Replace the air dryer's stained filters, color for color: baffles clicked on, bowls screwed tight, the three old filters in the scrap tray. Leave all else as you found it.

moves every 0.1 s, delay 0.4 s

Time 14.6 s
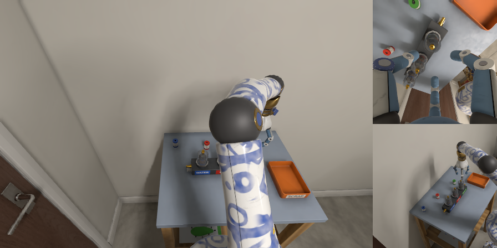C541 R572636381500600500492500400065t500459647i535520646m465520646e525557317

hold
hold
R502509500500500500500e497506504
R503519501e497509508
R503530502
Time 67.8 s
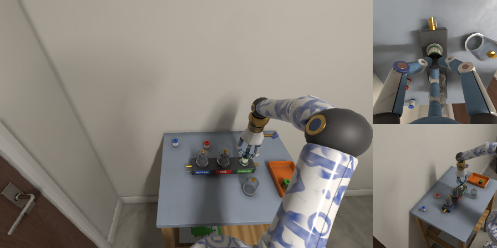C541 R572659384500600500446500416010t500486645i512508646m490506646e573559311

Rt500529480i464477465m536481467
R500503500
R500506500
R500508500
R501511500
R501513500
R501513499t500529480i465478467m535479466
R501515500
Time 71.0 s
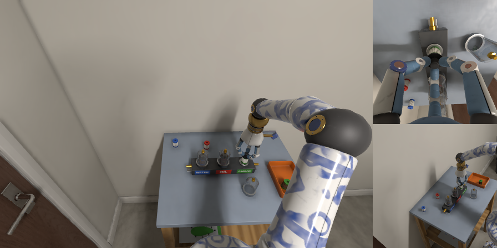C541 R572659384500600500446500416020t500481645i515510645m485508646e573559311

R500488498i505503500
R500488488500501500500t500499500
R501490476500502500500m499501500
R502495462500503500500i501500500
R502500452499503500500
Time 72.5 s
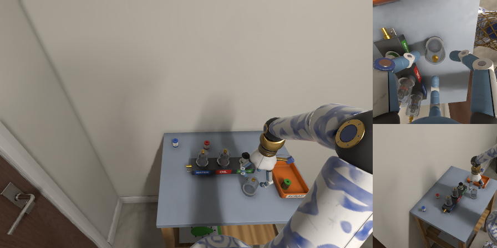C541 R573657353500600500438500421062t500461646i534520646m466520646e567544290

R499519499
R501528500
R501532500
R500529500
R499521500
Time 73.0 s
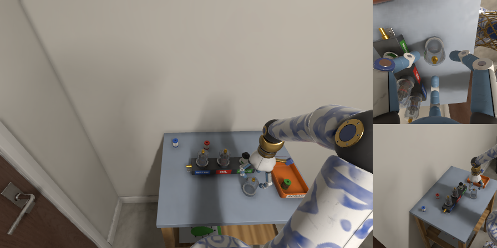C541 R573661353500600500438500421062t500461646i534520646m466520646e569545292

R500510500
R500503500
hold
hold
Rt500505500i496498500m504498500
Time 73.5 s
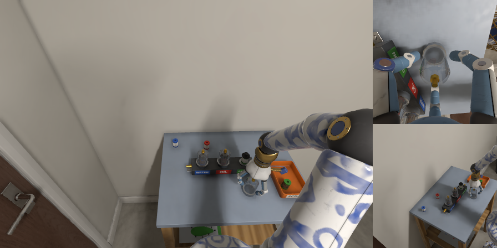C541 R573674353500600500439500421062t500461646i534519646m466520646e572550299

hold
Rt500505500i496498500m504498500
Rt500505500i496498500m504498500
Rt500504500i496498500m504498500
Rt500504500i496497500m504497500
Rt500499500i496497500m499500500
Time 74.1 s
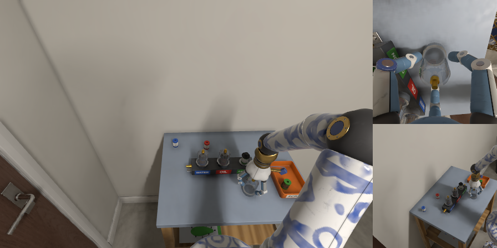C541 R573674353500600500438500421053t500466646i530518646m470518646e572550299

Rt500505498i494496498m506496498
Rt500516494i481489492m519488492
Rt500526489i471483483m531482483
R500495500500498500500t500527488i469482481m533481481
R500486500500494500500i470483482
R500473504500491500500
R500461508500490500500
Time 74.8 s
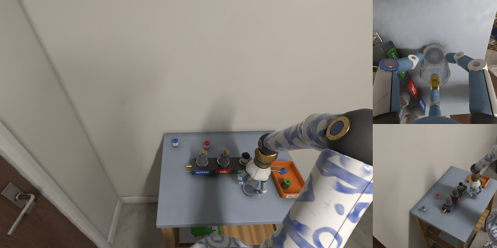C541 R573674353500600500438500421045t500470646i525515646m473516646e572550299

R500453516500488500500
R499452524500487500500
R499455533500487501500
R499458541500487501500
R499468545500487500500
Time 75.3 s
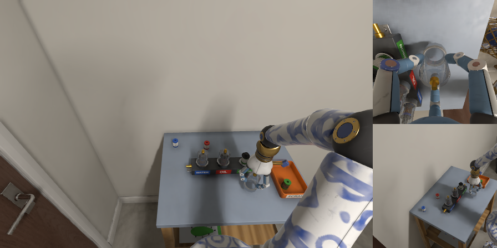C541 R573661356500600500449500414043t500470646i525515646m474516646e570546292

R499480547500488500500
R499494539500489500500
R500509523500490500500
R500513509501492500500
R500508502
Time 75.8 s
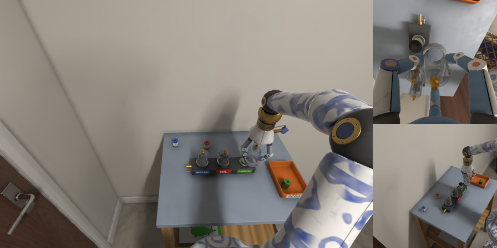C541 R573640375500600500471500404043t500470646i525515646m474516646e572551300

hold
R500500500m531480481
hold
R500505500500499500500
R501515500500497500500
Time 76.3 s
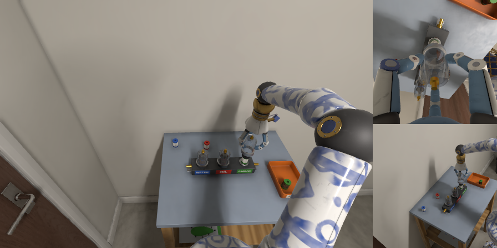C541 R573643384500600500483500401043t500470646i525515646m474516646e574555306

R501525500500496500500
R501530500500495500500
R500530499500495500500
R500525499500496500500
R500516500501497500500e508508503
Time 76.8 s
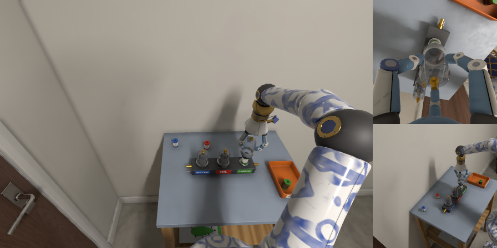C541 R573647384500600500486500401043t500470646i525515646m473516646e575557308

R500507500
hold
hold
hold
R500500500
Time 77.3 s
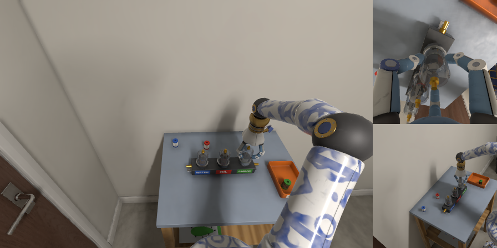C541 R573660384500600500493500400043t500470646i525515646m473516646e579562310

R500502500
R500504500
R500504500
R500503500
R500501500
Ri471482483
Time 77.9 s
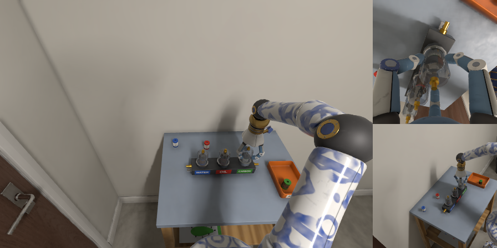C541 R573660384500600500493500400043t500470646i525515646m473516646e579562310

hold
hold
R500500500499508500500
R500500500499518500500
R500501500500529499500
R500501500500538499500
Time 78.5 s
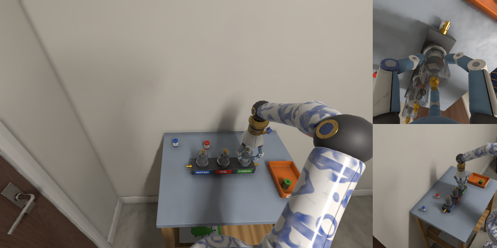C541 R573661384500600500493500400043t500470646i525515645m473515646e579562311

R501501500500547500500
R501501500500555500500
R501500500499558500500
R501501500499560500500
R501501500499560500500
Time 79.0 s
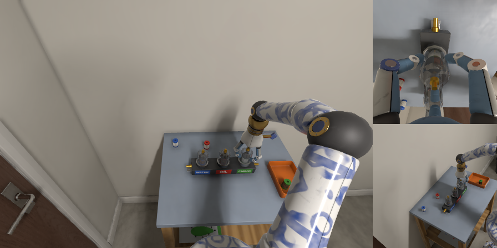C541 R573661384500600500441500419043t500470646i525514645m474516646e574560312

R501501500499559499500
R501501500499559499500
R501501500499560499500m531478481
R501501500500560500500
R501501500500558500500
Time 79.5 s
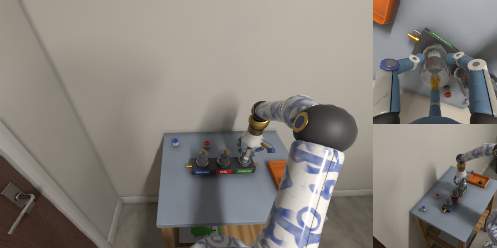C541 R573661383500600500401500511043t500471646i525515646m474516646e566557314

R502501500499559500500
R502501500499559500500
R502501500499559500500
R502501499499559500500
R502501499499560500500i469484483m529478482
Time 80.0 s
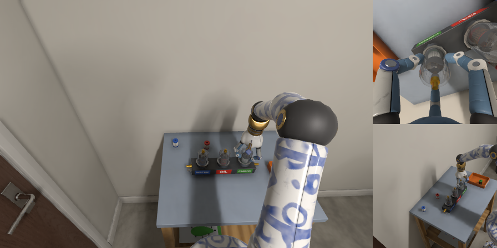C541 R573662384500600500462500592043t500471646i526514646m474516646e558556315

R502501499499559500500
R501501499499558500500
R501501499499559500500
R501501499499559499500
R501501499499559499500
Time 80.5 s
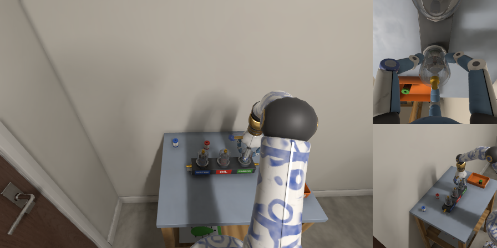C541 R573662384500600500562500579043t500470646i526514646m474516646e551556317

R501501499499559500500
R501501499500559500500
R501501499500559500500
R501501499499558500500
R501501499499559500500
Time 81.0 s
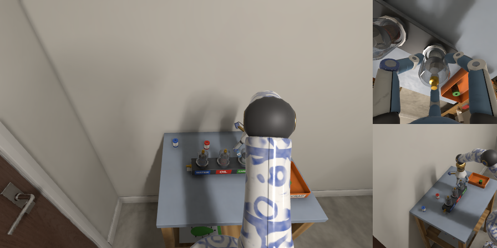C541 R573662384500600500599500484043t500470646i525514646m474515646e543558320

R500501499499560500500
R500501499500559500500
R500501500500556500500
R500500500499549500500
R500500500499538500500
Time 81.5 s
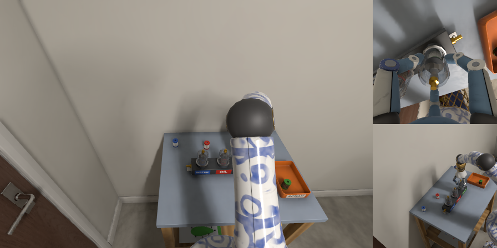C541 R573662383500600500534500406043t500470646i525514646m473514646e535561322

R500500500500522500500
R500500500500508500500
hold
hold
R500501500500499500500t500520492i478487489m525484487
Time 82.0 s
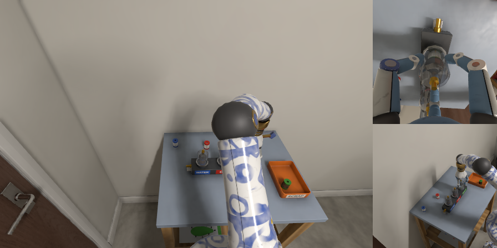C541 R573662383500600500459500409043t500470646i524515646m473515646e529564324

R500501500500498500500t500507498i492495497m509494497
Rt500499500i501500500m500500501
Rt500499500i501500500m499501500
R500501500500499500500t500498500i501500500m499501500
R500501500500498500500t500498500i502501500m499501500
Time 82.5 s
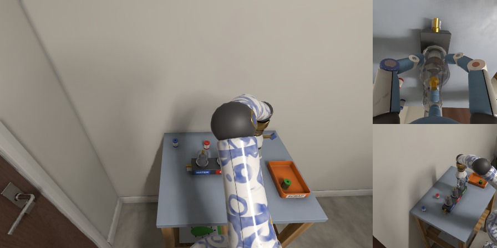C541 R573662383500600500460500408044t500470646i524515646m472515646e529564324

R500500500500497500500t500494500i506503500m496502500
R500500500500494500500t500494500i508504500m496503500
R501499500500484500500t500496500i506502500
R501499500500471500500
R500500500501458500500
R500500500501449500500
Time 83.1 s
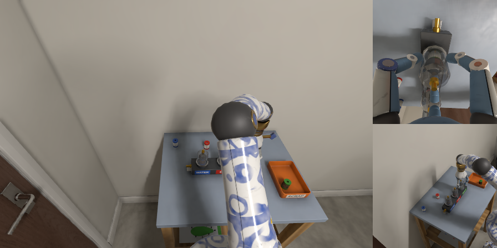C541 R573662383500600500463500407055t500464646i529518646m468517647e529564324

R500499500500445500500
R500499500500443500500
R500500500500443500500
R500499500501443500500
R500499500501443501500
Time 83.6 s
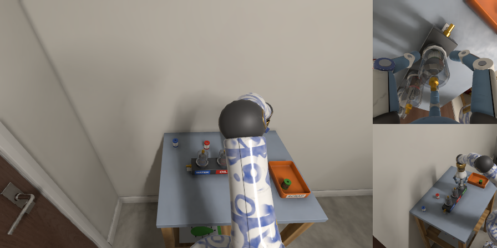C541 R573662383500600500529500404061t500461646i534519646m466519647e535561322

R500499500500443501500
R500500500500444500500
R500500500500443500500
R500499500501444500500
R500499500501444501500
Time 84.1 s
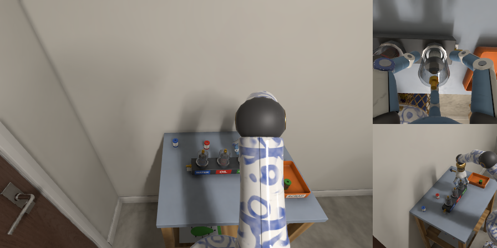C541 R573662383500600500597500476061t500461646i534519646m466519647e543558320

R500500500500443501500
R500500500500444500500
R500500500500443500500
R500499499500444500500
R500500500500444500500
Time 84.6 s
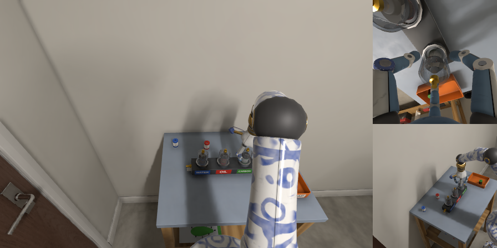C541 R573662383500600500571500570061t500461646i534519646m466519647e550557318

R500500500500444501500
R500500500500444501500
R500499500501444500500
R500499500501444500500
R500499500500443500500
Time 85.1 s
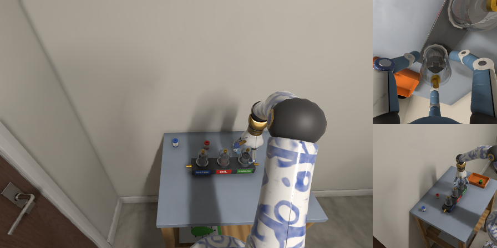C541 R573662383500600500477500597061t500461646i534519646m466519647e557557316

R500500500500443500500
R499500500500444501500
R500500500500444501500
R500500500500443500500
R500500500501442500500
